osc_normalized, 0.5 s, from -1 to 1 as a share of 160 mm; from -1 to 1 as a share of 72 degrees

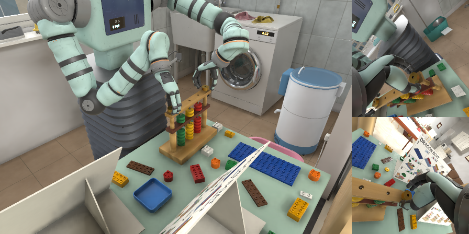R 400 -106 931, 0 0 -100, 88 -48 0, 37, tips 13 15 104, 20 64 105, 6 64 105. L 398 83 931, 0 0 -100, 98 20 0, 37, tips 13 -15 104, 20 -64 105, 6 -65 105. Base. Camera 832 -581 1320, -55 63 -55, 76 65 -3

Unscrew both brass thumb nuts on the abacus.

[-0.002, 0.001, -0.002, 0.000, 0.000, 0.000, 0.25, 0.001, 0.029, 0.000, 0.000, -0.017, 0.000, 0.000, -0.025, 0.000, 0.002, -0.003, -0.002, 0.000, 0.000, 0.000, 0.25, -0.001, -0.026, 0.000, 0.000, 0.025, 0.000, 0.000, 0.028, 0.000, 0.000, 0.000, 0.000]
